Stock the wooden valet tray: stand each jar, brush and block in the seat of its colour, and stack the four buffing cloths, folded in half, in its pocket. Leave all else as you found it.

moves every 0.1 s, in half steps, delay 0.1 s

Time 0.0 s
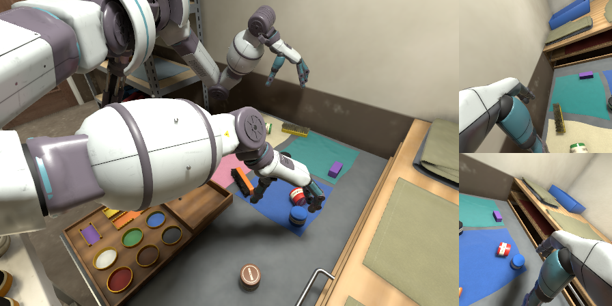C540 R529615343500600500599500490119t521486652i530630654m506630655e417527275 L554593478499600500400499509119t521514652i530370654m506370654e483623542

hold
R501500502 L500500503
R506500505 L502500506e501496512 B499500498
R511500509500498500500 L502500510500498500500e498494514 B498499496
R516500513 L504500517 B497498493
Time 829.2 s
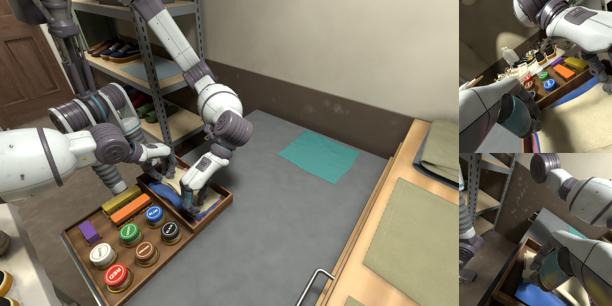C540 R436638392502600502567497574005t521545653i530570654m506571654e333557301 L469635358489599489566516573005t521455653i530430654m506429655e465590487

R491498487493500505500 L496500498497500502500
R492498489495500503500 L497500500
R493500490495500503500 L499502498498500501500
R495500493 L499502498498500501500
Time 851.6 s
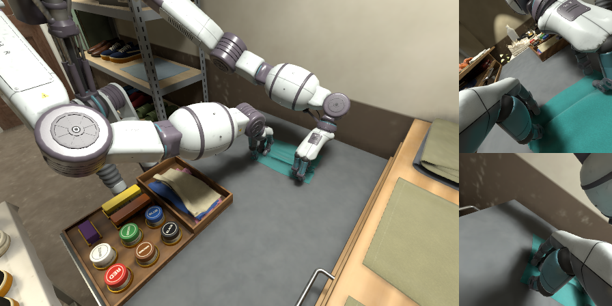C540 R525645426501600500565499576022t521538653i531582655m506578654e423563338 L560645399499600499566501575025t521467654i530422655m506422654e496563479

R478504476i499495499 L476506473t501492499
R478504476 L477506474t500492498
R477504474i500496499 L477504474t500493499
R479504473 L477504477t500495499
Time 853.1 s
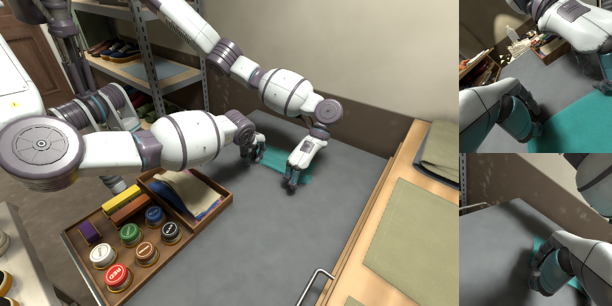C540 R517645417501600500565499576020t521538653i530578655m506578654e414563329 L552645389499600499566502575019t522461653i530422655m506422654e492567477

R499490498t500490500i500513499m500510500 L500484500500498500500t499509500
R500478500500502503500t500489500i500515500m500511500 L501468502t500508501
R497468502t500489500i500512501m500511501 L501460509500492497500t500502501
R493462505t500489500i500509501m500510501 L502462523500484497500t501499500
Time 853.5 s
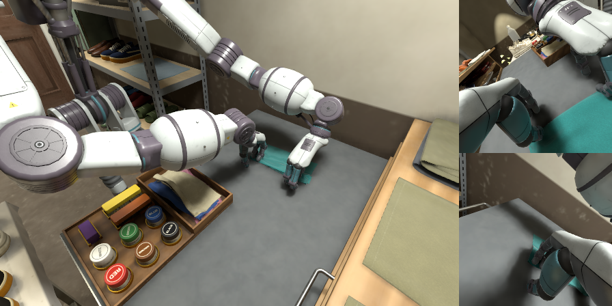C540 R517643416500600500566500575041t521528653i530590654m506589654e414562328 L552642389499600499565501576033t521470653i530416655m506416654e492568479

R484464501 L500472539498474497500
R474468501t500496500i500502500m500503500 L499482547497468495500
R466474500 L501490553495464493500
R462480498 L499494554494464492500
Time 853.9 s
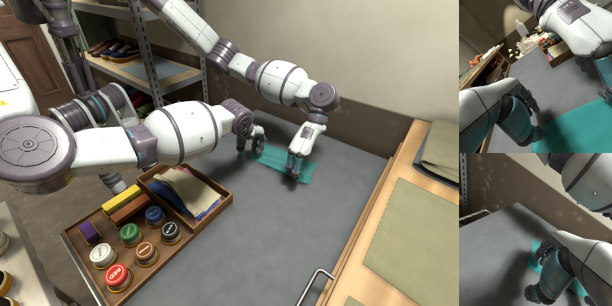C540 R514636417500600500566500575061t521518653i530599655m506598655e412560325 L552635395503600499552500585033t521469653i530416655m506416654e489571492

R459480497 L500494556494464492500
R459482497 L499494554497464492500
R460484499 L498496553497464492500
R466488500 L498502550497464492500
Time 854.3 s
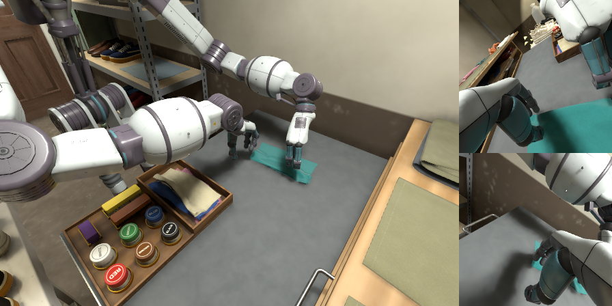C540 R506631416500600500566500575061t521517653i530599655m506598655e407560320 L552634406509600498529500596032t521469653i530416655m506416654e481576510

R473490499 L499508547497464492500
R483492500 L501508543497464492500
R490496500 L501510543499464491500
L500510542499464491500
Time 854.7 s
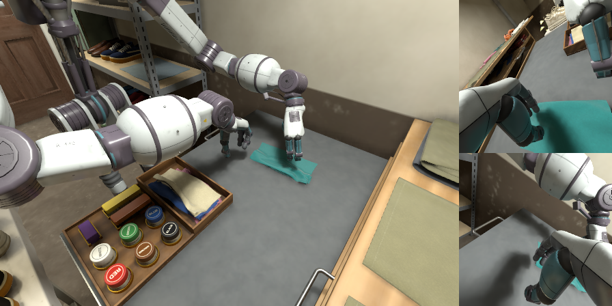C540 R500629416500600500566500575061t521517653i530599655m506598655e403559317 L552634415514599499504500600032t521469653i530416655m506416654e473579522

R498502501 L499512540499464491500
L499512540500464490500
L498522533500470493500
L499532520501482494500
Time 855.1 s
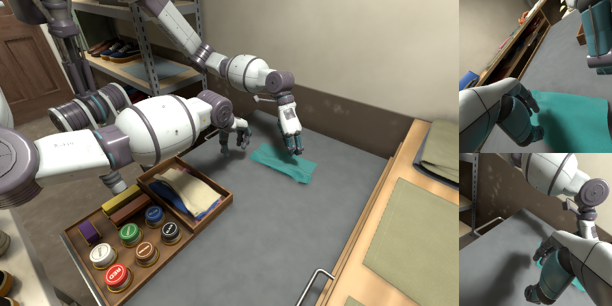C540 R500629416499600500566501575061t521517653i530599655m506598655e403559317 L553636424520598503479502598032t521469653i530416655m506416654e463582530

L500536507
L501528502502498499500
L500516500
hold
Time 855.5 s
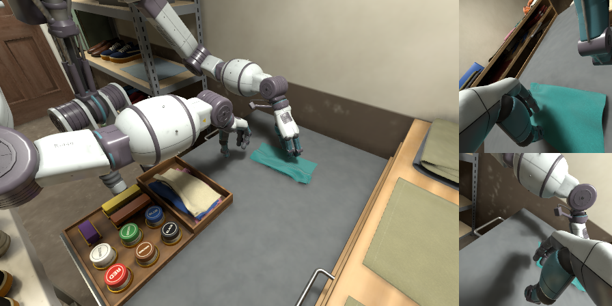C540 R500629416499600500566501575061t521517653i530599655m506598655e403559317 L553642426522598505471502596032t521469653i530416655m506416654e459584530

L498502501
hold
hold
hold
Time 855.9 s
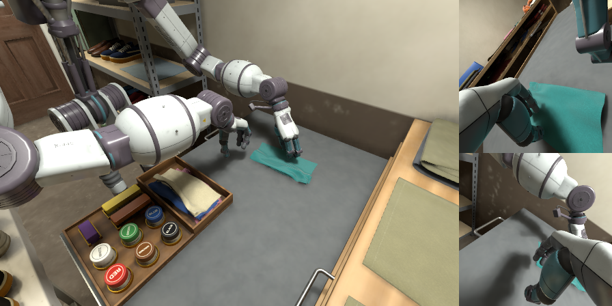C540 R500629416499600500566501575061t521517653i530599655m506598655e403559317 L553643426522597505470502595032t521469653i530416655m506416654e458585530

L501504502
L502510506
L501516509
L502518510
L503514508
